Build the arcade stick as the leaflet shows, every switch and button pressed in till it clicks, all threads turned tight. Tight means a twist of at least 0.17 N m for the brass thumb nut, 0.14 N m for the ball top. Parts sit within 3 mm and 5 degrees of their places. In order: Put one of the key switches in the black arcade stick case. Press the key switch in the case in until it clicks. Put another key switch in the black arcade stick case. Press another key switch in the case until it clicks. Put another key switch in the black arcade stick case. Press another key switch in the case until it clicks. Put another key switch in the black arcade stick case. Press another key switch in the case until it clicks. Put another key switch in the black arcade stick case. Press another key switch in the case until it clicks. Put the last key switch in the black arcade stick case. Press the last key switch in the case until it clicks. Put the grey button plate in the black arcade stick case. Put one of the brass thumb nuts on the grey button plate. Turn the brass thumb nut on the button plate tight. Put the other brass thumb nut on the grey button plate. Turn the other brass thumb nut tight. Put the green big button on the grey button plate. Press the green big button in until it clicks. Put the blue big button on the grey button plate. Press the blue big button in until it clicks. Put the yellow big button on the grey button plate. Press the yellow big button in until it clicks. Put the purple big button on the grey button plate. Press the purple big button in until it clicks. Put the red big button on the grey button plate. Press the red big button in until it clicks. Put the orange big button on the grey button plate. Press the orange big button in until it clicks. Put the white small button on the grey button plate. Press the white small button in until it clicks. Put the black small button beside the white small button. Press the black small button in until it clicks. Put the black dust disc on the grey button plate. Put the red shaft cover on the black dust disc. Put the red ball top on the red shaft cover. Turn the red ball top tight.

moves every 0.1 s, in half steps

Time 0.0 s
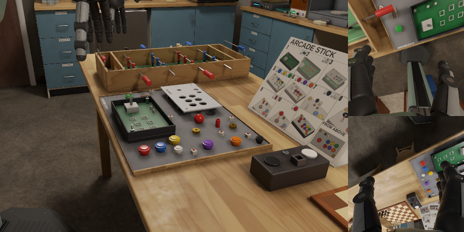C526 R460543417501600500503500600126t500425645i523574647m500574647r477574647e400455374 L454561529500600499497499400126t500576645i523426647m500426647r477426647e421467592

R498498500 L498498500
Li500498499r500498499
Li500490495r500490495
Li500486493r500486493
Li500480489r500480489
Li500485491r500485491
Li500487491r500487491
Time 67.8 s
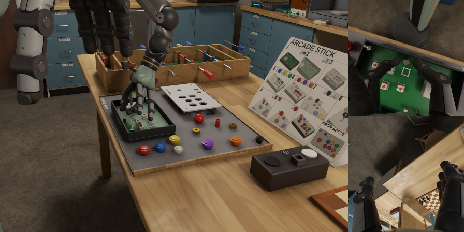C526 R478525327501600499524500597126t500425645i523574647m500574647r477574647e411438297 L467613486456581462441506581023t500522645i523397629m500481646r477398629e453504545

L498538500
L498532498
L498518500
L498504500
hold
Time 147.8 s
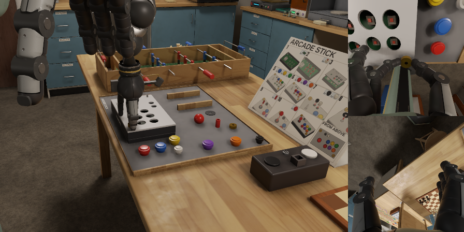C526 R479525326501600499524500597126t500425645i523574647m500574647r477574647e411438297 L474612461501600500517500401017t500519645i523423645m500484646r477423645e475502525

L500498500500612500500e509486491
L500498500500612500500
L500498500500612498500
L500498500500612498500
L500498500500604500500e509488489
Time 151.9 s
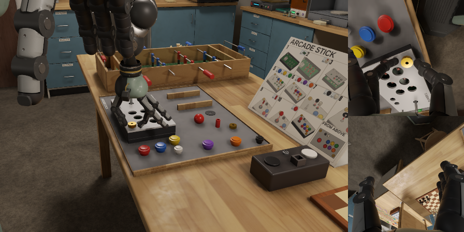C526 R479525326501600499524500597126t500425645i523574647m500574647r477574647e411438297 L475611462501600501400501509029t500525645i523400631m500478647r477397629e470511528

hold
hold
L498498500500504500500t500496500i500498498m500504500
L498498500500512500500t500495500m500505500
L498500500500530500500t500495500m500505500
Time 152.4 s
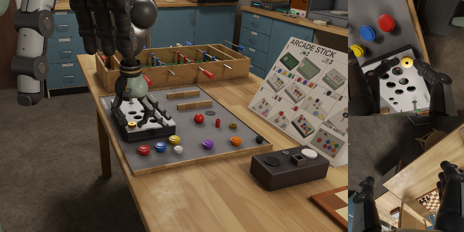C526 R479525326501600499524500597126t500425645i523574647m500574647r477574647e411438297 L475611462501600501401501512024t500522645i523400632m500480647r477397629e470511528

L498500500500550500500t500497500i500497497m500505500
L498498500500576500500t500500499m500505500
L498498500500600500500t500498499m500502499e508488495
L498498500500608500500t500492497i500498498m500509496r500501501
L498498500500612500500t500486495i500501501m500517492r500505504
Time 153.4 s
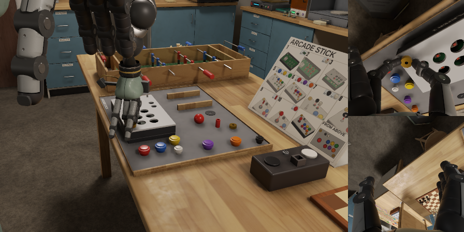C526 R478525326501600499524500597126t500425645i523574647m500574647r477574647e411438297 L475612461501600501535499594018t500520645i523409638m500484646r477407637e472508527

L496498500500610498500i500502501r500507504e508486493
L496498500500610498500r500507504
L498498500500612500500
L498498500502610500500i500503502r500507504
L498498502500612500500i500505503r500506503
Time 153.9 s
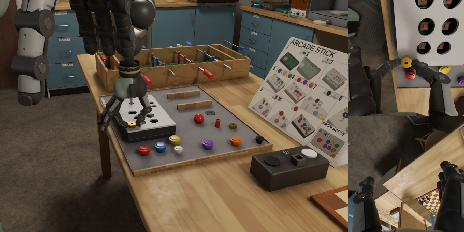C526 R479525327501600499524500597126t500425645i523574647m500574647r477574647e411438297 L474612461501600501598499518018t500520645i523411640m500484646r477417643e473506526

L498498502500614500500e506486496
L498498502500612498500i500502501
L498498500500612498500
L500498500500610500500i500501500
L500498500500612500500e506488494
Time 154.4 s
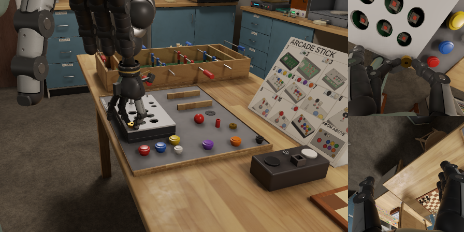C526 R478525326501600499524500597126t500425645i523574647m500574647r477574647e411438297 L474612462501600500564499423018t500519644i523416643m500484646r477422645e474503525

L500498500500612500500i500502501
L500498500500612500500i500504502
L500498500500610498500e506490492
L500498500500612498500
L500498500500612500500
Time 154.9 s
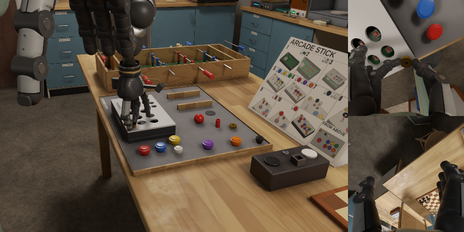C526 R478525326501600499524500597126t500425645i523574647m500574647r477574647e411438297 L475612461501600500465500406018t500519644i523420645m500484646r477422645e476500524

L500498500500610500500e509486489
L500498498500604500500
L500498498500564500500
L500498500500524500500
hold
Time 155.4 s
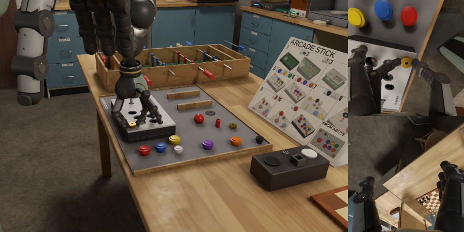C526 R479525326501600499524500597126t500425645i523574647m500574647r477574647e411438297 L475612461500600500412501452018t500519645i523420645m500484646r477422645e477498522

hold
L500498500500496500500t500489496i500501500m500516493
L500498500500494500500t500496499m500506498
L500498500500484500500t500501500i500499500m500499500
L498498500500468500500i500499500
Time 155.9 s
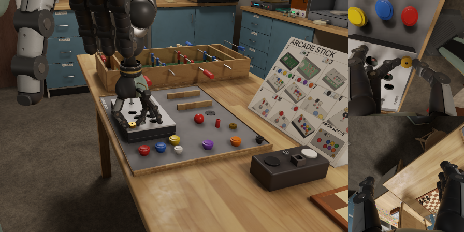C526 R478525326501600499524500597126t500425645i523574647m500574647r477574647e411438297 L475612461500600500415500448020t500521645i523421645m500483646r477422645e477498522

L498498500500436500500t500501500m500499500
L496498502500404500500m500499500
L496498502500390500500t500503500m500497500e494510508
L496500502500386500500
L496500500500386498500
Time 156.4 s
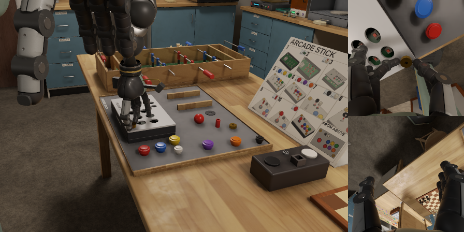C526 R479525326501600499524500597126t500425645i523574647m500574647r477574647e411438297 L475612462500600500482500402025t500523645i523420645m500480646r477422645e475501524

L498498500500384498500t500500499i500491495m500498500r500490495e498508502
L498498500500386500500t500500499i500484490r500484491
L498498500500386500500t500499500i500483489r500484490
L496500500500386500500t500500501i500488492r500487491
L496500498500388500500i500491493r500490492e500508498
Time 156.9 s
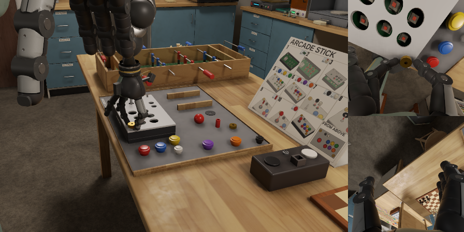C526 R479525326501600500524500597126t500425645i523574647m500574647r477574647e411438297 L474612461501600500579499439027t500524645i523403634m500478646r477405635e474504526

L496498500500388500500r500493494
L498498500500388500500i500497497
L498500500500384500500i500498498r500498498
L500500498500384500500e500508498
L500498498500386500500i500497497
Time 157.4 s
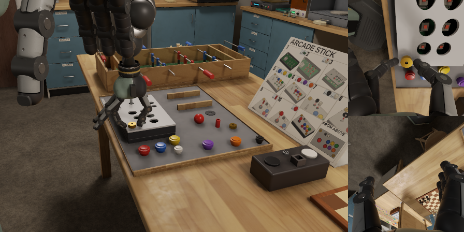C526 R478525326501600499524500597126t500425645i523574647m500574647r477574647e411438297 L474612461501600501592499539028t500524645i523400631m500478646r477398629e473506526

L498498500500386500500r500499500
L498498500500386500500
L500498500500386500500i500496497e500502500
L500498500500386500500
L500498500500388500500i500498498
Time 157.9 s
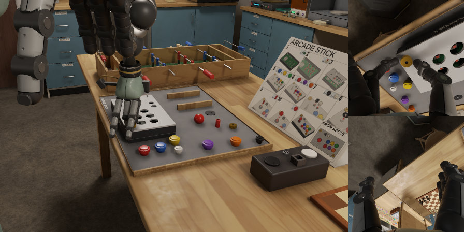C526 R478525326501600499524500597126t500425645i523574647m500574647r477574647e411438297 L475612461501600501519499598028t500524645i523398630m500478646r477397629e472508526

L498500500500388500500
L498500500500386500500
L500498500500386500500e498504502
L498498502500386500500
L500498502500386498500
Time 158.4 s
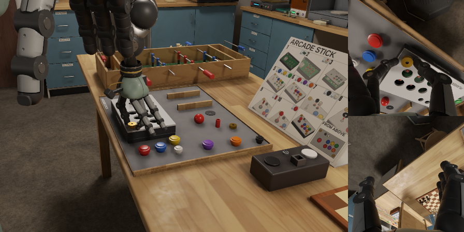C526 R478525326501600499524500597126t500425645i523574647m500574647r477574647e411438297 L475612461500600501424499565028t500524645i523397629m500478646r477397629e470510527

L498500502500394500500
L498498500500434500500
L498498500
hold
L498500500500500500500
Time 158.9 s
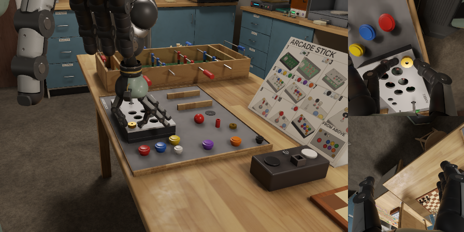C526 R479525326501600499524500597126t500425645i523574647m500574647r477574647e411438297 L475612462500600501400500508028t500524645i523397629m500478646r477397629e469512528

Lt500497499m500501500
L498498500500504500500t500494499m500505500
L498498500500512500500
L498498500500530500500t500499500m500505500e506492496
L498498500500550500500t500501500m500505500
L498498500500578500500t500499500m500501500
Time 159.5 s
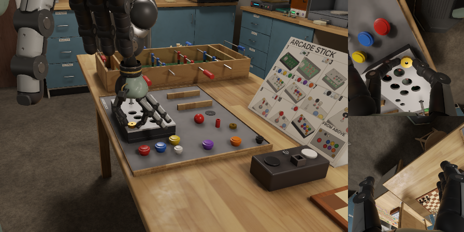C526 R478525326501600499524500597126t500425645i523574647m500574647r477574647e411438297 L475612462500600501404500529021t500522645i523397629m500483647r477397629e470511528

L498500500500600500500t500493498i500502502m500508497r500501501
L498500500500608500500t500487495i500506505m500516493r500504504e508492495
L498498500500610500500t500483493m500522490r500507506
L498498500500612500500t500484494i500506505r500507506
L498498500500612500500i500506505r500506505e508490493
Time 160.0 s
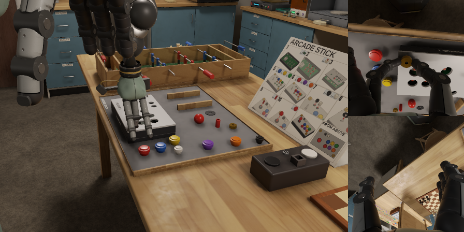C526 R478525326501600499524500597126t500425645i523574647m500574647r477574647e411438297 L475612461500600501473499596018t500520644i523403634m500484646r477403634e471510527

L498498500500610498500i500506505r500507505
L498498500500612498500i500507505r500506504
L498498500500610500500
L498498500500612500500r500505503e508486493
L498498500500612500500i500503502r500505503
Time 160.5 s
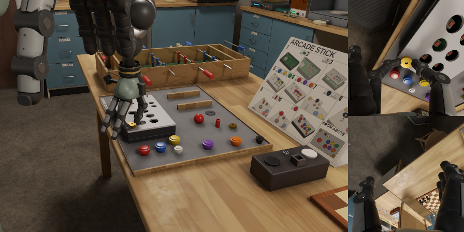C526 R478525327501600499524500597126t500425645i523574647m500574647r477574647e411438297 L474612461501600501570499571018t500519644i523411640m500484646r477411640e473507526

L498498500500610500500i500503502r500506503
L498498500500612500500
L498498502500610500500r500504502
L498498502500612498500r500504502e506486494
L498498500500612498500
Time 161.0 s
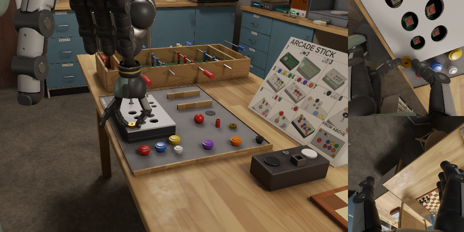C526 R479525327501600499524500597126t500425645i523574647m500574647r477574647e411438297 L474612462501600500597499476018t500519644i523414642m500484646r477418643e474504526

L498498500500612500500
L498498500500614500500r500503501
L500498500500612500500
L500498500500610498500e508486493
L500498500500612498500
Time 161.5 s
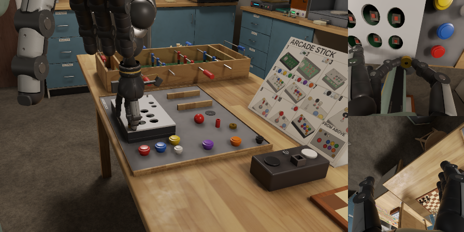C526 R478525327501600499524500597126t500425645i523574647m500574647r477574647e411438297 L474612462501600500528500404018t500519644i523414642m500484646r477422645e475502525

L500498500500612500500
L500498500500612500500
L500498500500614500500e508486493
L500498500500612500500
L500498500500604500500
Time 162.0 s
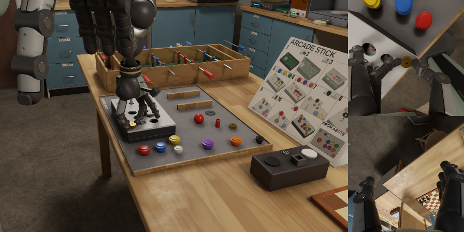C526 R479525326501600499524500597126t500425645i523574647m500574647r477574647e411438297 L475612461500600500430500428018t500520645i523414642m500484646r477422645e477499523

L498498500500566500500
L496500504500466500500
L496500506500446500500
hold
hold
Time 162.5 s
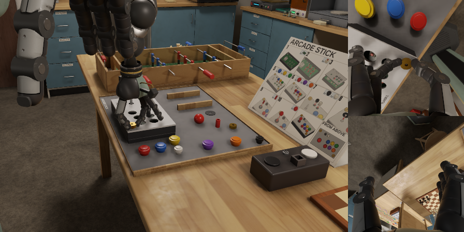C526 R479525326501600499524500597126t500425645i523574647m500574647r477574647e411438297 L476612461501600500427500431016t500519644i523414642m500485646r477422645e477499523

hold
L492498505502498502500t500492498m500511496
Lt500499500m500501500
Lt500501500m500499500
L492500505502496502500
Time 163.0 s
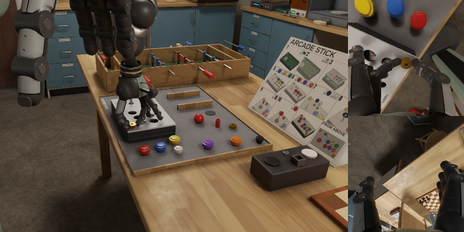C526 R479525326501600500524500597126t500425645i523574647m500574647r477574647e411438297 L475612461500600500428500431020t500521645i523414642m500482647r477422645e477499523

Lt500501499m500500499
L494500504500494500500m500500499
L494500504500486500500t500503499m500498499
L496498502500476500500
L498498500500452500500t500503500e500502498
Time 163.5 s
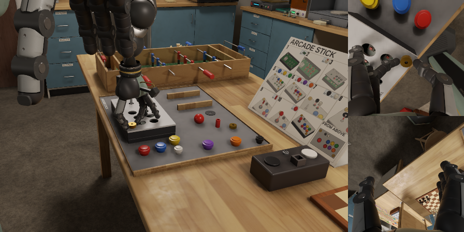C526 R478525327501600499524500597126t500425645i523574647m500574647r477574647e411438297 L474612461500600500439500421025t500524644i523414642m500480646r477422645e476500523

L498498500500430500500t500501500i500495497m500498500r500493497
L498498500500418498500i500491494m500498501r500486492
L498500502500422498500t500500501i500489492r500486492
L498500500500452500500i500491493r500487491
Li500493494r500489492
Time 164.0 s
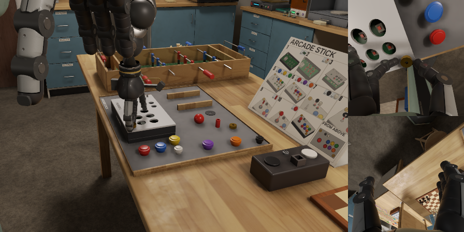C526 R478525326501600499524500597126t500425645i523574647m500574647r477574647e411438297 L474612462500600500493500400028t500524645i523404635m500478646r477407636e475502524

L498498500500498500500i500494494r500491494
Li500496497r500493495
hold
Li500496496
Lt500496500i500497497m500503500r500499499
